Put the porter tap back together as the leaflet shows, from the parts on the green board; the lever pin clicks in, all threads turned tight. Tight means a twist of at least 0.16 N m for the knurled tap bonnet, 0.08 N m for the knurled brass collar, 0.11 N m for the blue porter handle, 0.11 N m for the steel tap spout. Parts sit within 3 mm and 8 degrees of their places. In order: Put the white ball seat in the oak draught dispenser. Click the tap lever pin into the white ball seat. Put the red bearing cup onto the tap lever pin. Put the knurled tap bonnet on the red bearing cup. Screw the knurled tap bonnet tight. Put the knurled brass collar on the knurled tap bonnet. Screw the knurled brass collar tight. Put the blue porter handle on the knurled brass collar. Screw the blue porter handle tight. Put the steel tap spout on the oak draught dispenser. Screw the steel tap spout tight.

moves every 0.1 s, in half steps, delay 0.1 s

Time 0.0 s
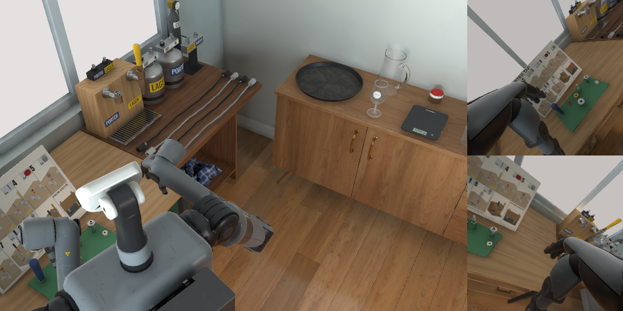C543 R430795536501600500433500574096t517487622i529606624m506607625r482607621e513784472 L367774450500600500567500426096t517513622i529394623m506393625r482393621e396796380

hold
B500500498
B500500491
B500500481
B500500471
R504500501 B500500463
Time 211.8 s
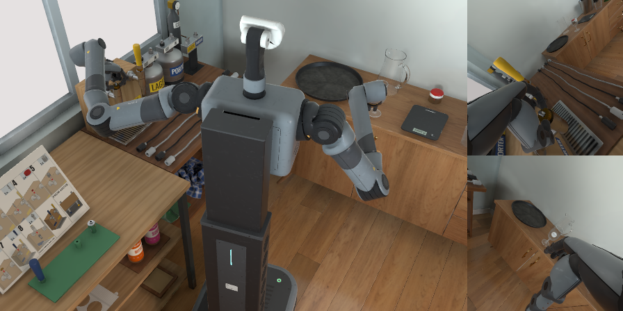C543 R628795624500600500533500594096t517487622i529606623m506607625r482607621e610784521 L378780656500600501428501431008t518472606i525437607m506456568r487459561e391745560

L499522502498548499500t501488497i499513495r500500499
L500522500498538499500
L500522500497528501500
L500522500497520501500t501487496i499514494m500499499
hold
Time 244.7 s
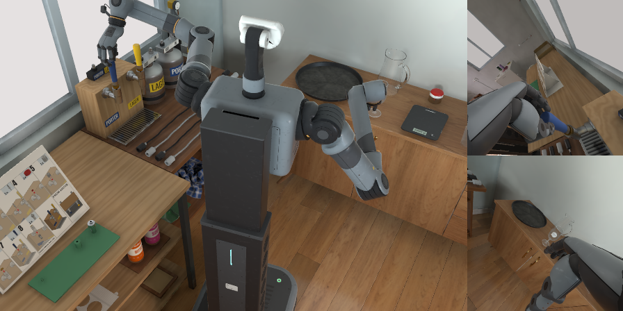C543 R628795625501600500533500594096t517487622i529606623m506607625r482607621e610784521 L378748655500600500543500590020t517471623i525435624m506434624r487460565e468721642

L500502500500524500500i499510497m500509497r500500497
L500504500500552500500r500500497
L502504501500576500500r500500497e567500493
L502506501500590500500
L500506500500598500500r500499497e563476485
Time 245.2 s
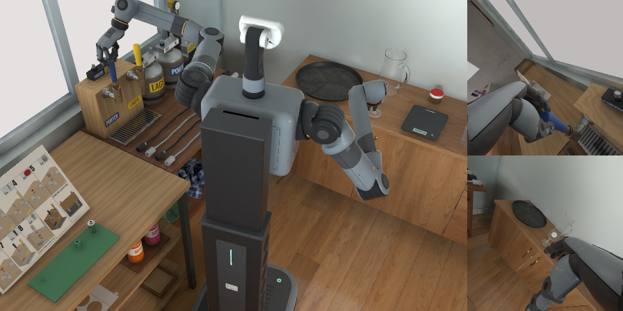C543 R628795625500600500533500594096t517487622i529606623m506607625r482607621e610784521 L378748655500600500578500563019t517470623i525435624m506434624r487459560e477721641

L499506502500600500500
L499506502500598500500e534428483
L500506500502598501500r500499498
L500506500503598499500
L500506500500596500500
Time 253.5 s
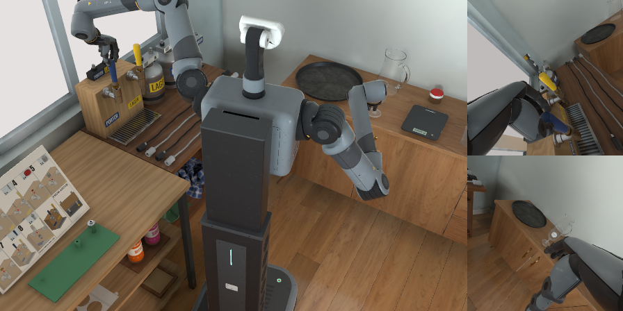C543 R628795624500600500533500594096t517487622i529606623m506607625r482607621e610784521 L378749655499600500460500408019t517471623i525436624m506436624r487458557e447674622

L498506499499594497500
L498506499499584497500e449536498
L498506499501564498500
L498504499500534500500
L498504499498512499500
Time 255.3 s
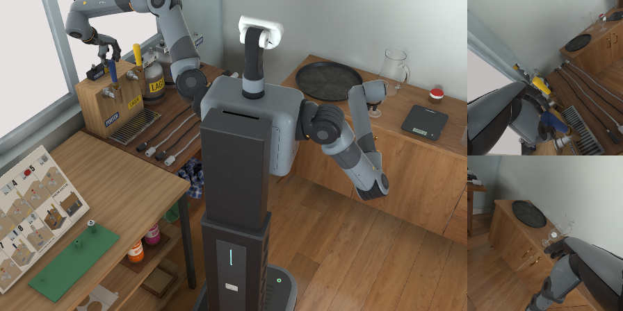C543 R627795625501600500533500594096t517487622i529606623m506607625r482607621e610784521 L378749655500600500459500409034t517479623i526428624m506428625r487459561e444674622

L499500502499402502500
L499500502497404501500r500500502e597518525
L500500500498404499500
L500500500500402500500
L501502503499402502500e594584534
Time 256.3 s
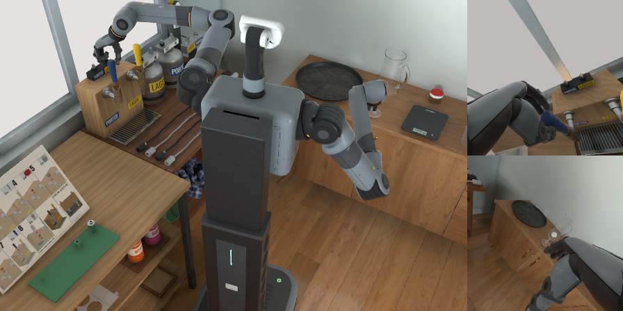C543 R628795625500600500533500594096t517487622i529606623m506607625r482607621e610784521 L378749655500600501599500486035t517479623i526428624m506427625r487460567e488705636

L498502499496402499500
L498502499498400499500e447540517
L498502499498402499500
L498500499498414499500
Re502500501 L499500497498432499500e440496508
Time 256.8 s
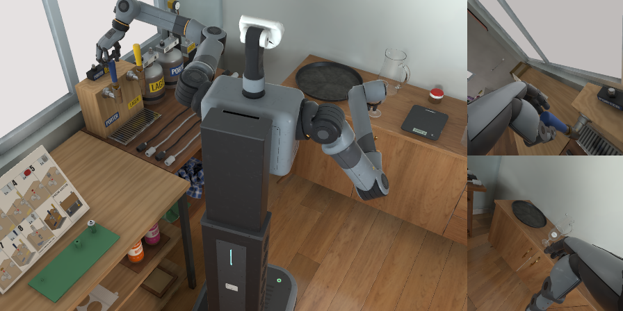C543 R628795625500600500533500594096t517487622i529606623m506607625r482607621e610784521 L378749655500600501570500571035t517479623i526428624m506427625r487460567e477721641

L499500497498460499500
L501498498
L503498499501498498500
hold
Lt500498500i500501500m500502500
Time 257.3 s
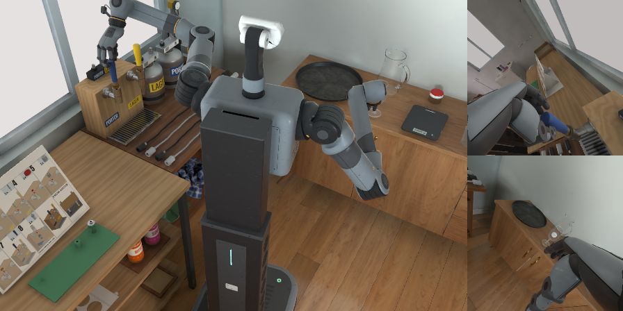C543 R628795625500600500533500594096t517487622i529606623m506607625r482607621e610784521 L377749655500600500543500590035t517479623i526428624m506427625r487460567e469720642

Lt500495500i500504500m500505500
Lm500505500
Lt500496500i500504500m500505500
Lt500496500i500504500m500505500
Li500504500m500505500
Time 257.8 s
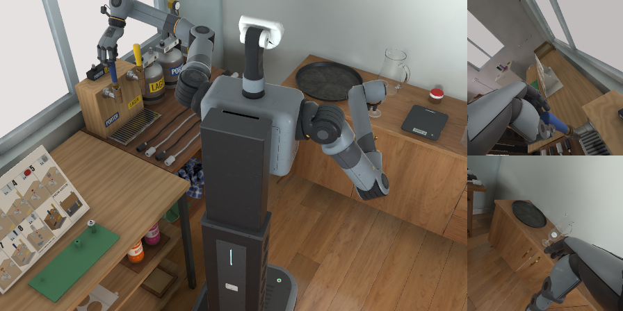C543 R628795625501600500533500594096t517487622i529606623m506607625r482607621e610784521 L377749655500600500543500590026t517474623i525432624m506433625r487460567e469720642

Lt500501500i500504500m500500499
Lt500499500i500499500m500502499
Lt501492498i500502499m500505498r500500499
Lt501485496i500505498m500507498r500500497
L500500500500502500500t501485496i500506498m500507498
L500502500500524500500r500500497
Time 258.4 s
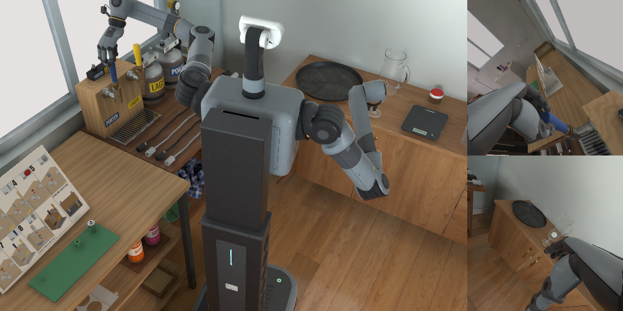C543 R628795625500600500533500594096t517487622i529606623m506607625r482607621e610784521 L377749655500600500543500590021t517472623i525435624m506435624r487460565e469720642

L500502500500552500500r500500497
L502504501500574500500i500506499m500508498r500500497e565500492
L502506501500590500500t502484496i499507499m500509497r500500497
L500506500500598500500t502482495i499508498r500500497e566472484
L499508502500600500500m500509496
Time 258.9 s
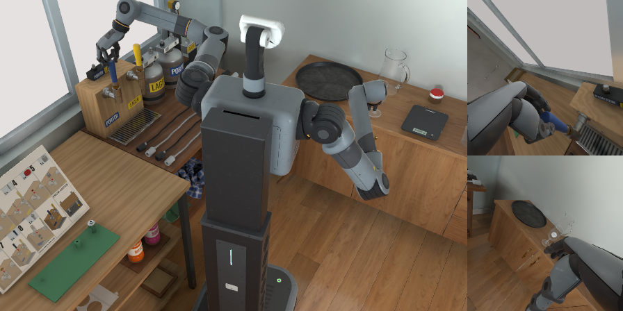C543 R628795625500600500533500594096t517487622i529606623m506607625r482607621e610784521 L378749655500600500588500548020t517472623i525436624m506436625r487460560e481720640

L499508502500600500500r500499498
L499506502500598500500e508400479
L500506500500596500500
L500506500501596498500r500499499
L500506500501596498500
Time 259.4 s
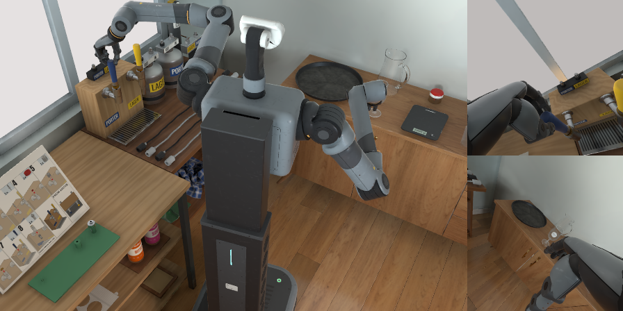C543 R628795625500600500533500594096t517487622i529606623m506607625r482607621e610784521 L378749655500600499591500459020t517472623i525436624m506436624r487459558e486698635

L500506500503598499500
L500506500503600499500e399418461
L498506499501600498500
L498506499501600498500
L499506502501600498500e399486474
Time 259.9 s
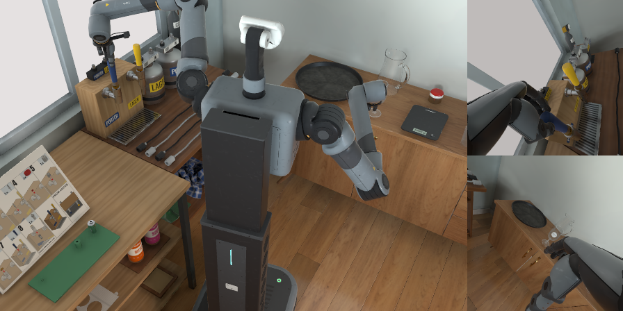C543 R628795624500600500533500594096t517487622i529606623m506607625r482607621e610784521 L378749655500600499522499402020t517472623i525436624m506436624r487458557e463674625

L500506500501600498500
L498506499501600498500
L498506499501600498500t500482495m500509497r500499500e421526490
L498506499501598498500
L498506499501586498500
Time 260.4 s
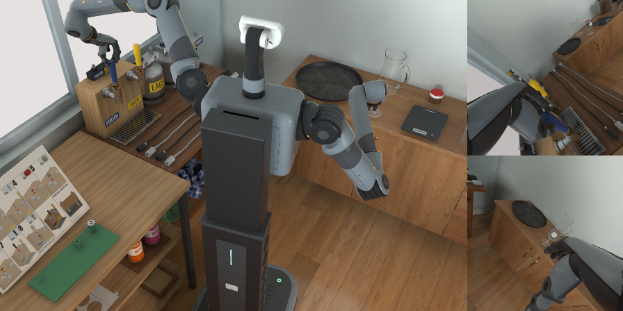C543 R628795624500600500533500594096t517487622i529606623m506607625r482607621e610784521 L378749655500600500427500432020t517472623i525436624m506436624r486457557e437677620

L498506499498570499500
L498506499498544499500
hold
hold
L498504499t501484496i500507498m500508497
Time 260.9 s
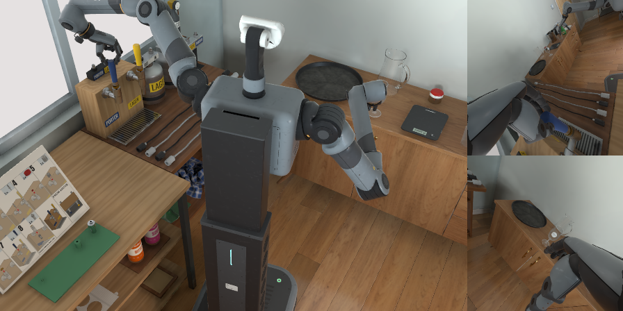C543 R628795625500600500533500594096t517487622i529606623m506607625r482607621e610784521 L378749655500600500408500461020t516472623i525436624m506436625r486457557e432682621

L498502499t500493498i500503499m500503499
Lt500501500i500499500m500499500
L500502500500496500500t500501500i500499500
L500500500500474500500t500502500i500498500m500498500e507484492
L500500500498448499500t500502500i500498500m500498500
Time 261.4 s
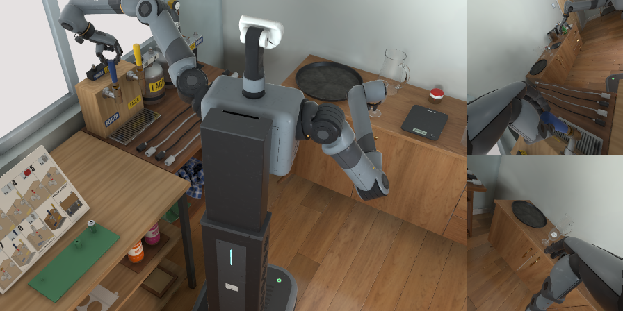C543 R628795625501600500533500594096t517487622i529606623m506607625r482607621e610784521 L378749655500600500410500457024t516474623i525434624m506434625r486457557e432682621

L503500499500424500500t500504500i500496500m500495500
L502498501500408500500t500504500i500495500m500494500r500502504e556460499
L502498501500402500500m500496500r500503506
L500498500500402500500r500502507
L499500502499404502500t501501500r500501505e584486514
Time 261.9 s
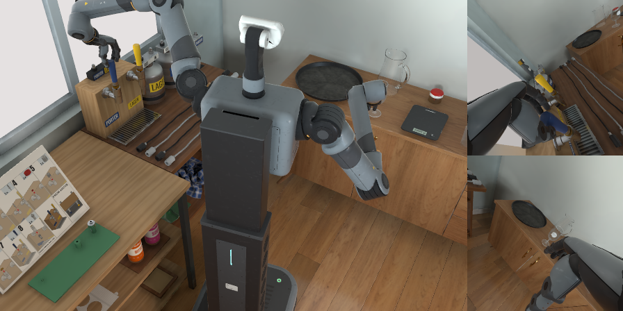C543 R628795625501600500533500594096t517487622i529606623m506607625r482607621e610784521 L378749655500600500468500405034t516478623i526428624m506428625r487460562e444674621

L499500502499404502500r500500504
L500500500500402500500
L502500501500402500500e602538529
L501500503497402501500
L499500502497404501500
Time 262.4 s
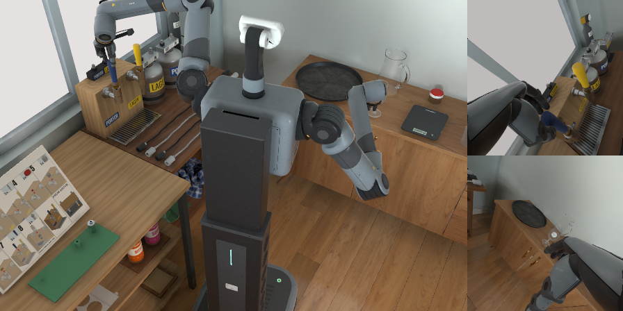C543 R628795625501600500533500594096t517487622i529606623m506607625r482607621e610784521 L378749655501600501557500418035t517479623i526428624m506428625r487460566e469676627

L499502502497406501500e581600534
L499504502497406501500
L499504502498404499500
L499502502498402499500
L497502501497402501500e484592520
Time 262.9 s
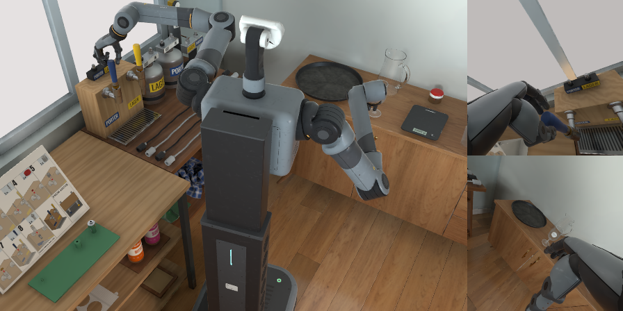C543 R628795625500600500533500594096t517487622i529606623m506607625r482607621e610784521 L378749655500600501600499505035t517479623i526428624m506428625r487460567e488710637

L497504501497402501500
Re501500498 L498502499498402499500e444540518
L498500499498402499500
L499500497498414499500
Re500500500 L499500497499432497500e438494507
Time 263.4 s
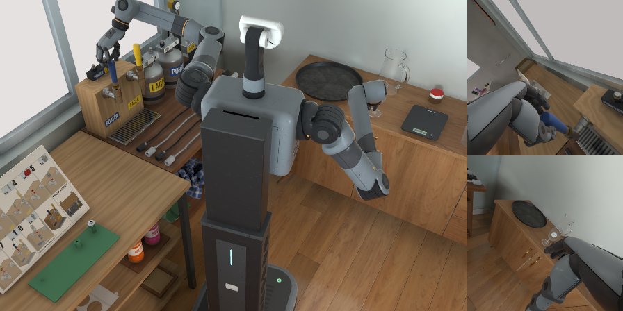C543 R628795625500600500533500594096t517487622i529606623m506607625r482607621e611784521 L377749655499600501564500577035t517479623i526428624m506428625r487460567e477720641

L501500498499458497500
hold
hold
hold
Lt500498500i500501500m500503500
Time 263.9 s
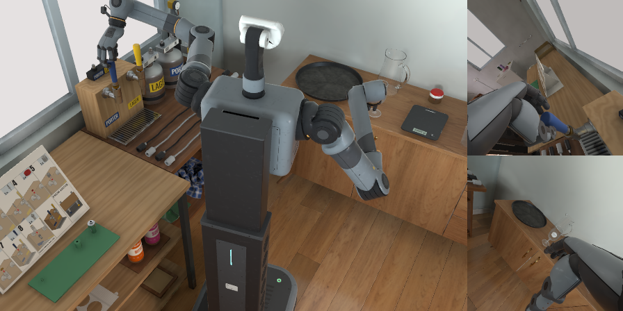C543 R628795625500600500533500594096t517487622i529606623m506607625r482607621e611784521 L377749655500600500543500590035t517479623i526428624m506428625r487460567e469720642

Lt500496500i500504500m500505500
Lt500496500m500505500
Lt500496500i500504500m500505500
Lt500497500i500504500m500505500
Lt500497500i500504500m500505500
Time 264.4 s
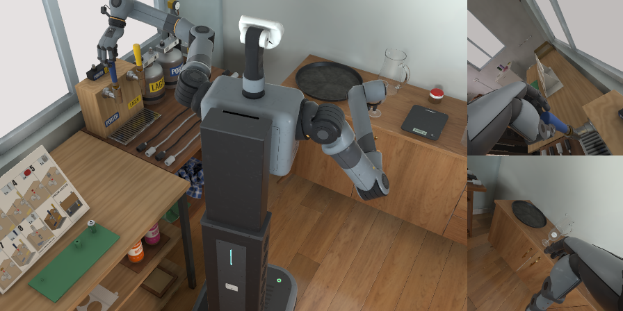C543 R628795625500600500533500594096t517487622i529606623m506607625r482607621e611784521 L377749655500600500543500590024t517474623i525433624m506434625r487460567e469720642

Lt500501500i500504500m500501499
Li500504500m500500499
Lt500496499i500501500m500503499
Lt501488497i500503499m500507498r500500498
Lt501484496i500504498m500508497r500500497
Li500505498r500500497
L500500500500502500500t501486497m500508497r500500497
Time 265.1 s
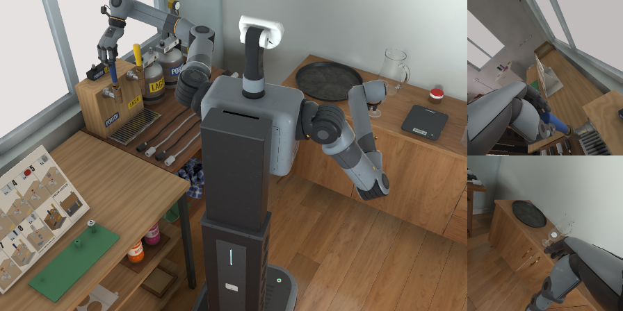C543 R628795625500600500533500594096t517487622i529606623m506607625r482607621e611784521 L377749655500600500543500590020t517473623i525436624m506436624r487460564e469720642

L500500500500524500500i500506499r500500497
L499502502500552500500r500500497
L502504501500576500500t501485496m500509497r500500497e565496490
Re497502501 L502506501501590498500t501483495i499507497m500510496
L502506501501596498500t501481495i499508497m500511496r500499497
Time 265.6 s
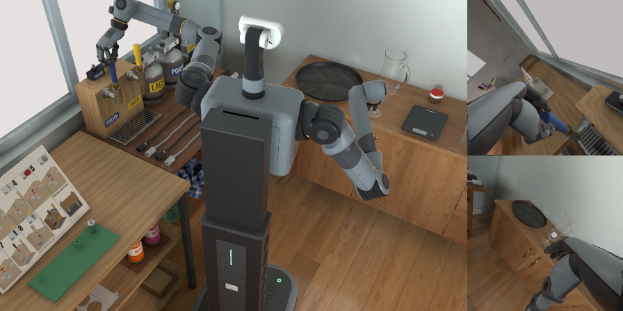C543 R628795625501600500533500594096t517487622i529606623m506607625r482607621e611785521 L377749655500600500572500570020t517473623i525436624m506436624r487460560e477720641

L497506501502600501500
L497506501502600501500
L500506500500598500500r500499499
L502506501500596500500
L500506500502596501500e457376467
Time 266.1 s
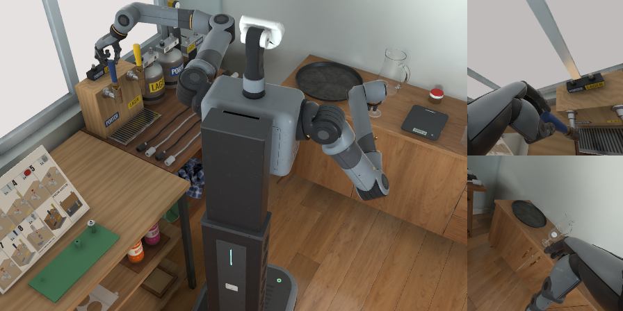C543 R628795624500600500533500594096t517487622i529606623m506607625r482607621e610784521 L378749655501600500597499476020t517472623i525437624m506436625r487458557e486697635

L500506500502596501500
L500506500500598500500e411396459
L499506502501600498500
L499506502501600498500
L498506499501600498500e395468468
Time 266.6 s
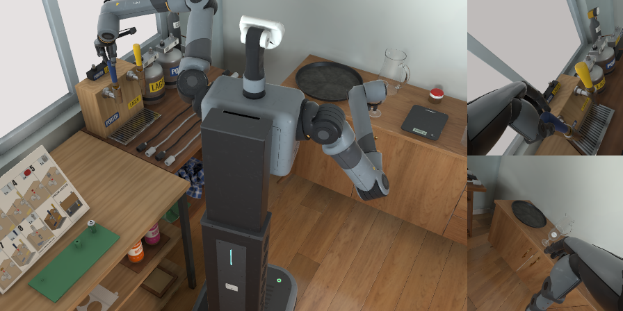C543 R628795624500600500533500594096t517487622i529606623m506607625r482607621e610784521 L378749655500600499548499412020t517472623i525437624m506436625r487458557e469675626

L500506500501600498500
L500506500501598496500
L498506499501598498500e412518485
L498506499501600498500
L498506499499598497500
